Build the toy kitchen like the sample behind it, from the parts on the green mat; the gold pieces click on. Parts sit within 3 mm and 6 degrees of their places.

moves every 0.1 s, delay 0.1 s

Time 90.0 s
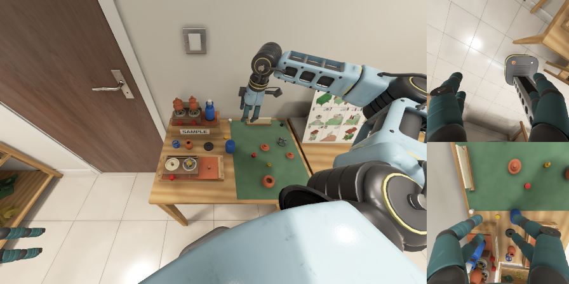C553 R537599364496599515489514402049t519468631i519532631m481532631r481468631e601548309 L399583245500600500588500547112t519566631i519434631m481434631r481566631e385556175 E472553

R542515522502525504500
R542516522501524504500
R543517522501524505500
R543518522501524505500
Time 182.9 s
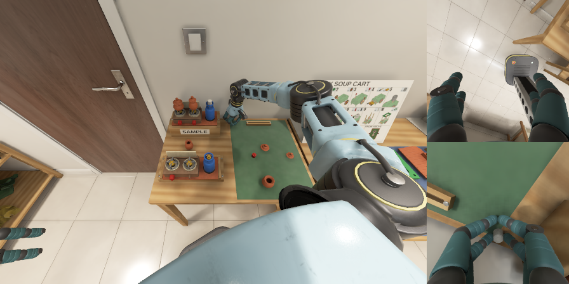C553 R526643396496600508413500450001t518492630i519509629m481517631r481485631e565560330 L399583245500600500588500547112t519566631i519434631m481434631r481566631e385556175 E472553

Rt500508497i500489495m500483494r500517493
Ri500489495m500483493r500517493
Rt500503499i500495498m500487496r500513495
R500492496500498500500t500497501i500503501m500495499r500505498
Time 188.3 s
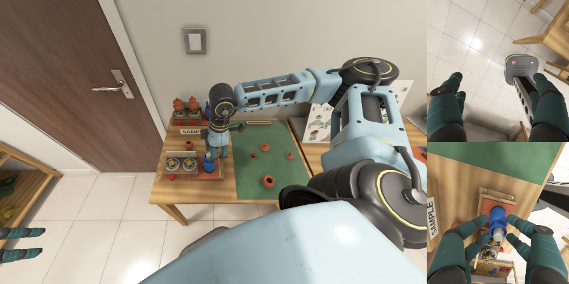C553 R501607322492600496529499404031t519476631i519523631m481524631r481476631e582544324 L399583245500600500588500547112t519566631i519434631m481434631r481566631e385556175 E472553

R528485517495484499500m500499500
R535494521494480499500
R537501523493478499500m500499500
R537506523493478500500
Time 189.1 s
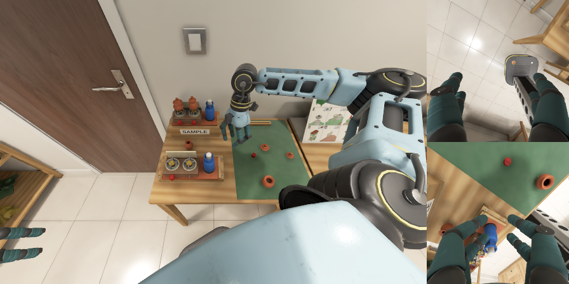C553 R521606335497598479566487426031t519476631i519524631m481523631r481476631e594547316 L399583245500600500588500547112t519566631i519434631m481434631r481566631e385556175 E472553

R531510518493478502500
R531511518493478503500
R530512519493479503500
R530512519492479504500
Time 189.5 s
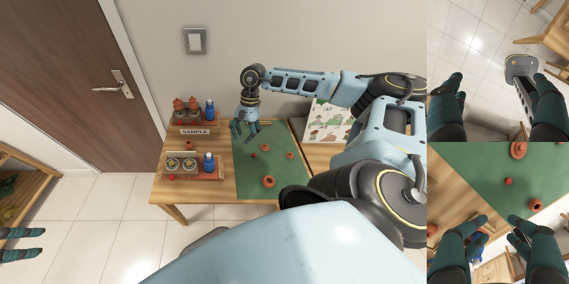C553 R532609342500595470583483446031t519476631i519524631m481523631r481476631e595548315 L399583245500600500588500547112t519566631i519434631m481434631r481566631e385556175 E472553

R530513518492479504500
R530513518492479505500
R531514519492479506500
R531514519492479506500
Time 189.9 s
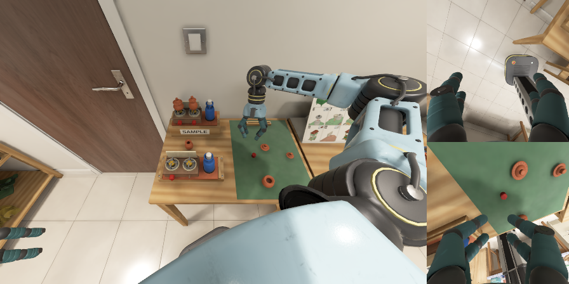C553 R542614348503592461594484470031t519476631i519524631m481523631r481476631e593550317 L399583245500600500588500547112t519566631i519434631m481434631r481566631e385556175 E472553

R531515519491479506500
R532516519491480507500
R533518520491480507500
R533521520492481508500e480506515
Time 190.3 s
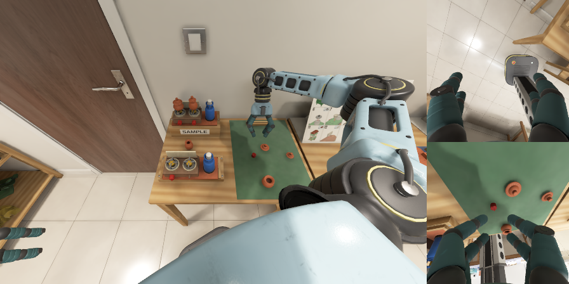C553 R552619355506588452599490494031t519476631i519524631m481523631r481476631e589552320 L399583245500600500588500547112t519566631i519434631m481434631r481566631e385556175 E472553

R529523518492483507500
R522524514494486506500
R514520508496490504500
R507512503
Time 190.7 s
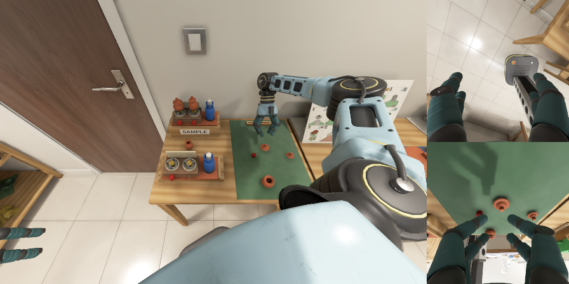C553 R561627361508583445599499513031t519476631i519524631m481523631r481476631e582555324 L399583245500600500588500547112t519566631i519434631m481434631r481566631e385556175 E472553

R503505500500497501500
hold
hold
hold
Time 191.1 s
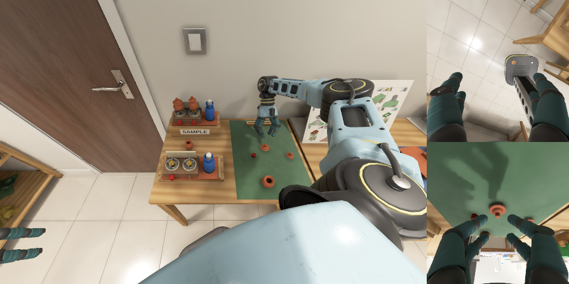C553 R563629361509583445599500517031t519476631i519524631m481523631r481476631e581556324 L399583245500600500588500547112t519566631i519434631m481434631r481566631e385556175 E472553

B499501500
B495508500
R500499499 B488522499
B481535499
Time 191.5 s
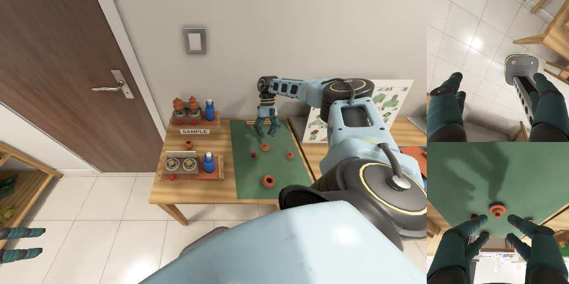C553 R562630361509583444599501517031t519476631i519524631m481523631r481476631e580555321 L398583245500600499588501547112t519566631i519434631m481434631r481566631e383556172 E472553

B477543499
B476544499
B480537499
B487524499
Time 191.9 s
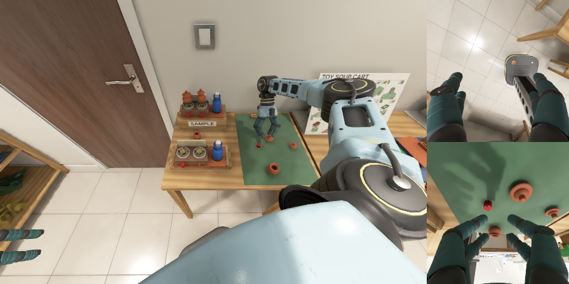C552 R563628362510583445599500517031t519476631i519524631m481523631r481476631e583556326 L399584246500600500588499547112t519566631i519434631m481434631r481566631e386556177 E472553

hold
hold
hold
hold
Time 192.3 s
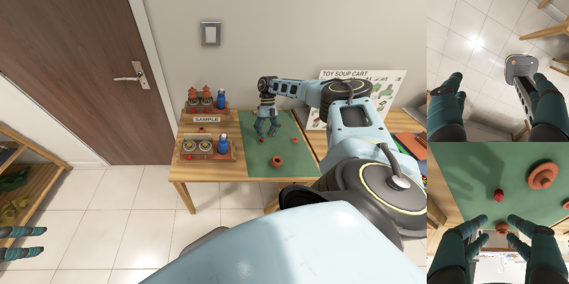C553 R563630362509583445599500517031t519476631i519524631m481523631r481476631e581556324 L399583246500600500588500547112t519566631i519434631m481434631r481566631e385555175 E472553

hold
hold
hold
hold
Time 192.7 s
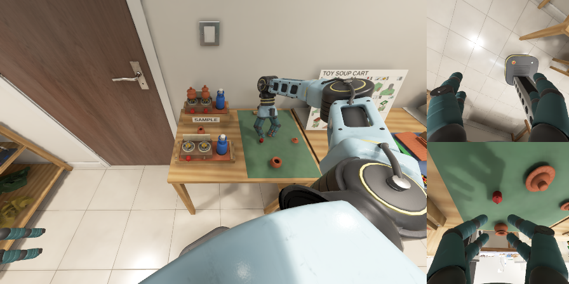C553 R563629362509583445599500517031t519476631i519524631m481523631r481476631e582556325 L399584245500600500588500547112t519566631i519434631m481434631r481566631e385556176 E472553

hold
hold
hold
R500508498
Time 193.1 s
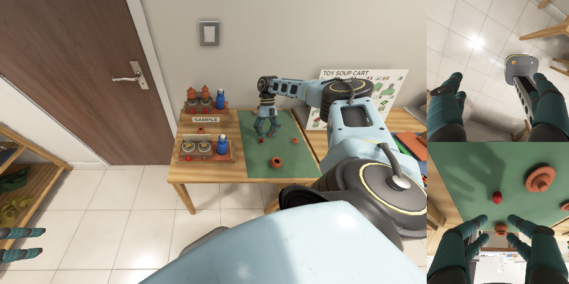C553 R563629361509583445599500517031t519476631i519524631m481523631r481476631e581556324 L399583245500600500588500547112t519566631i519434631m481434631r481566631e385556175 E472553

R500518498
R500525498
R500525499
R500522499
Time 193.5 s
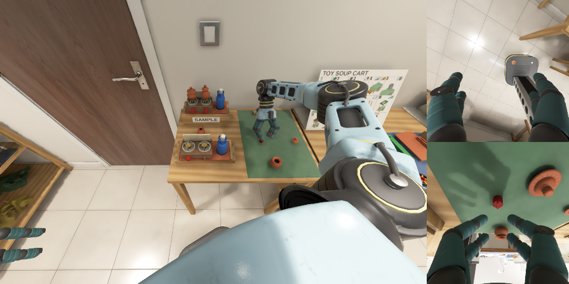C553 R563635361509583444599500517031t519476631i519524631m481523631r481476631e579559325 L399583245500600500588500547112t519566631i519434631m481434631r481566631e385556175 E472553

R500517499
R500510499
hold
R500501499
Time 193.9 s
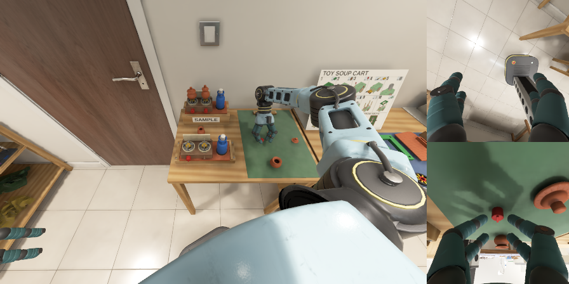C553 R562641361509583445599500517031t519476631i519524631m481523631r481476631e577561326 L399583245500600500588500547112t519566631i519434631m481434631r481566631e385556175 E472553

hold
hold
Rt500505500i500495500m500495500r500505500
R500500499
Rt500505500m500495500r500505500
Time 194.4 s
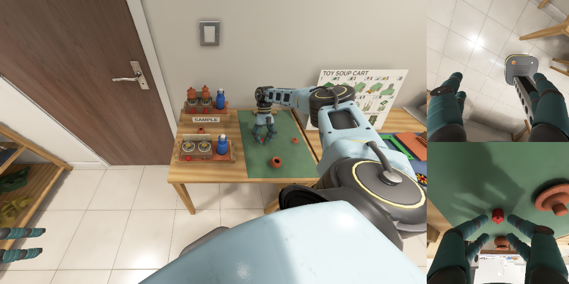C553 R562641361509583445599500517025t519479631i519521631m481520631r481479631e577561326 L399583245500600500588500547112t519566631i519434631m481434631r481566631e385556175 E472553

Rt500505500i500495500m500495500r500506500
Rt500505500i500495500m500495500r500505500
Rt500505500m500495500r500505500
Rt500500499i500501500m500495500r500505500
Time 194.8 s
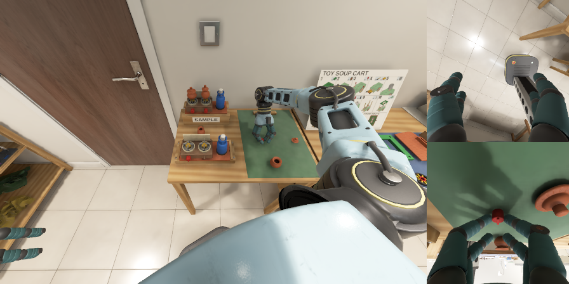C553 R562641361509583445599500517017t519484631i519517631m481515631r481485631e577561326 L399583245500600500588500547112t519566631i519434631m481434631r481566631e385556175 E472553

Rt500501500i500499500m500497500r500503500
Rt500509497i500486495m500489495r500511495
Rt500517494i500474489m500479489r500521489
Rt500522489i500467482m500473483r500527483
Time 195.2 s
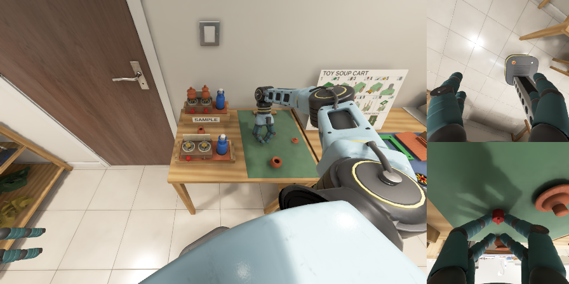C553 R562641361509583445599500517014t519486631i519516631m481506628r481494628e577561326 L399583245500600500588500547112t519566631i519434631m481434631r481566631e385556175 E472553

Rm500479486r500522486
R500492499502500500500i500468482m500479487r500522487
R498478501504500500500
R493462504508501500500t500520491
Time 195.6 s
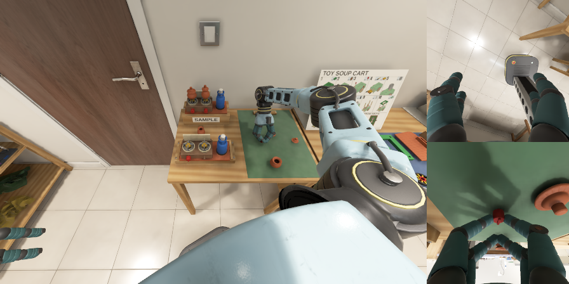C553 R562637361509584447599500517013t519487630i519516631m481505627r481495628e579559325 L399583245500600500588500547112t519566631i519434631m481434631r481566631e385556175 E472553

R485449507513501500500
R475444508516501501500
R466443507519501501500
R459446503520502501500
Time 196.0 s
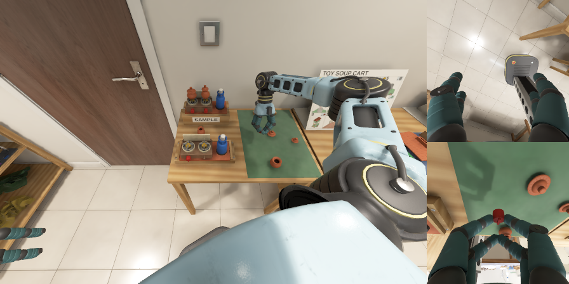C553 R555622364508592461599498516013t519487630i519516631m481505628r481495628e587551321 L399583245500600500588500547112t519566631i519434631m481434631r481566631e385556175 E472553

R454450497522502501500
R450456491522502501500
R449462484522502502500e505486495
R448469478522502502500
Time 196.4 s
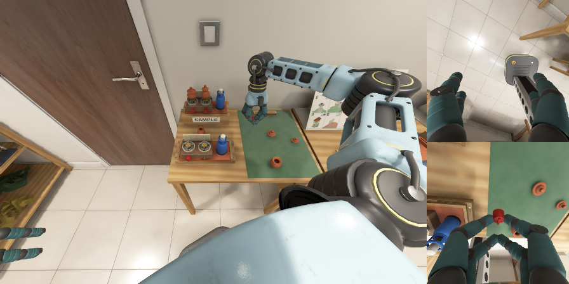C553 R539606363507599486599494513013t519487630i519516631m481505628r481495628e591547318 L399583245500600500588500547112t519566631i519434631m481434631r481566631e385556175 E472553

R448475473523502502500
R448482468523502502500
R450489464523501502500
R451496460522501503500
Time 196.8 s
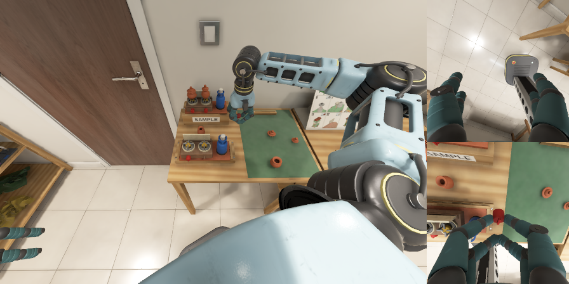C553 R519599353506598517599493509013t519487630i519516631m481505628r481495628e590543319 L399583245500600500588500547112t519566631i519434631m481434631r481566631e385556175 E472553

R454503457522501503500
R456510455522502503500
R459517454523502503500e457496523
R462524453523501504500e443499524
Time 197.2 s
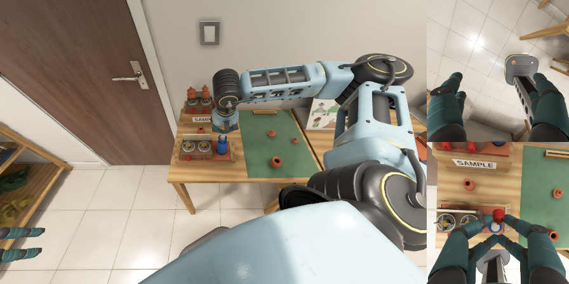C553 R506601341504592540600493505013t519487630i519516631m481505628r481495628e580542325 L399583245500600500588500547112t519566631i519434631m481434631r481566631e385556175 E472553

R465530453523501504500
R469537453522501504500
R473543454521501504500
R478550457521501504500e403528502
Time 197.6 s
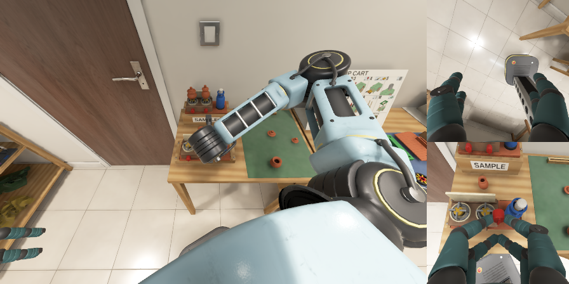C553 R495613326502578562600495503013t519487630i519516631m481505628r481495628e554546332 L399583245500600500588500547112t519566631i519434631m481434631r481566631e385556175 E472553

R483555462520501504500e400525489 Le500501502
R488555473519500503500e407521478
R493552486516500503500e431525476
R497541501512500503500
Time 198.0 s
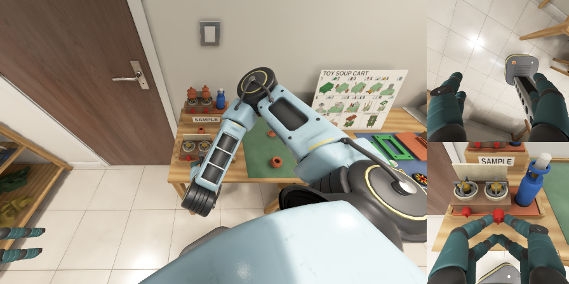C553 R490633316500560580600498501013t519487630i519516631m481505628r481495628e524555327 L399584245500600500588500547112t519566631i519434631m481434631r481566631e386556176 E472553

R500526512508500502500
R501512515i500467481
R501504511
hold
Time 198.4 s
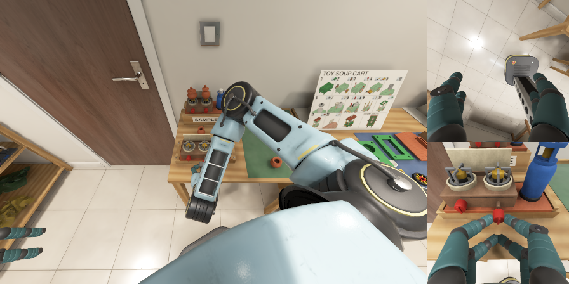C553 R490638320500556583600500501013t519487630i519516631m481505628r481495628e520558325 L399583245500600500588500547112t519566631i519434631m481434631r481566631e385556176 E472553

hold
hold
hold
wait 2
R502500499
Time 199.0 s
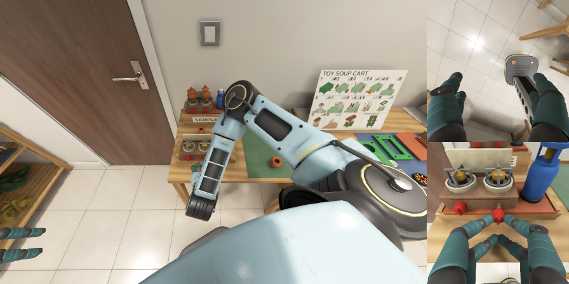C553 R490638321500556583600499501013t519487630i519516631m481505628r481495628e520558325 L399584245500600500588500547112t519566631i519434631m481434631r481566631e385556176 E472553

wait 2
R502500501500500497500
R502500502499501494500
R502500502499501492500
R501500502499501492500
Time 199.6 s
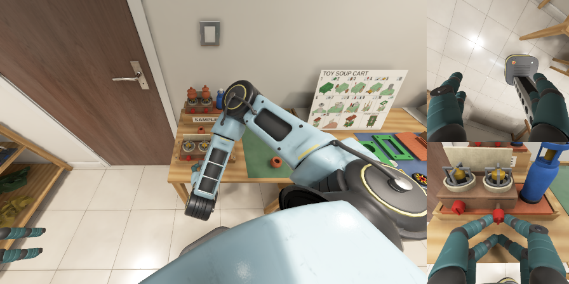C553 R490638321504557582600493500013t519487630i519516631m481505628r481495628e520558325 L399584245500600500588500547112t519566631i519434631m481434631r481566631e385556176 E472553

R501500502
R501500502
R502500504500500499500
R502500506
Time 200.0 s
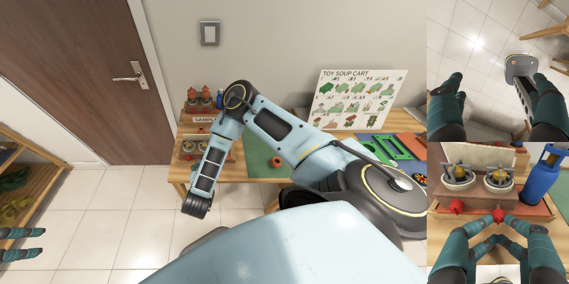C553 R490638322506557582599489500013t519487630i519516631m481505628r481495628e520558325 L399584245500600500588500547112t519566631i519434631m481434631r481566631e385556176 E472553

R501500510
R501500512
R501499510
hold
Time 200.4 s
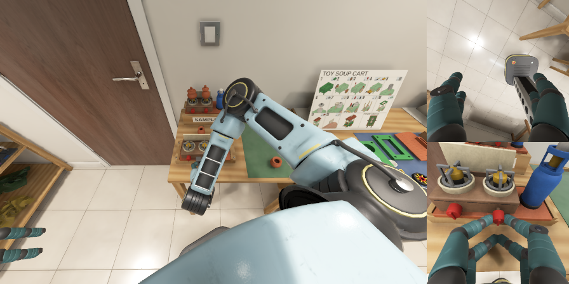C553 R490638325506557582599489500013t519487630i519516631m481505628r481495628e521557326 L399584246500600500588500547112t519566631i519434631m481434631r481566631e385556176 E472553

R501500505
R501500505
hold
hold
